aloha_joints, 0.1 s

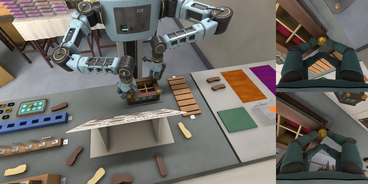R joints 68 32 -74 103 76 -102 127, 429 -99 91, -8 -5 -100, 51 -86 0, 17, tips 18 -16 130, 19 18 130, -19 5 127, -19 -5 127. L joints 96 36 -106 127 -97 81 -131, 350 95 90, 7 7 -100, -74 68 -1, 17, tips 19 17 129, 19 -17 130, -19 -5 126, -19 5 126. Torso joints 671. Base. Camera 840 -119 691, -56 11 -82, 20 98 -1
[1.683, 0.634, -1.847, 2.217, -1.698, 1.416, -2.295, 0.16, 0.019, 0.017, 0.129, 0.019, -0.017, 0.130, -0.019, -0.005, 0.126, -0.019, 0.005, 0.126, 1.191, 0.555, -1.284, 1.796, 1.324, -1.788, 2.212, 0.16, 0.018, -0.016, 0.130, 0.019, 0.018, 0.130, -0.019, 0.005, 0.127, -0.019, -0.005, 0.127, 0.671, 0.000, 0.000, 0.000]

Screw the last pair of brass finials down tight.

[1.684, 0.629, -1.859, 2.220, -1.722, 1.396, -2.501, 0.02, 0.018, -0.010, 0.115, 0.019, 0.024, 0.103, -0.019, 0.021, 0.107, -0.019, -0.021, 0.107, 1.164, 0.552, -1.260, 1.791, 1.325, -1.786, 2.413, 0.02, 0.018, 0.011, 0.115, 0.019, -0.024, 0.103, -0.019, -0.023, 0.106, -0.019, 0.022, 0.106, 0.671, 0.000, 0.000, 0.000]
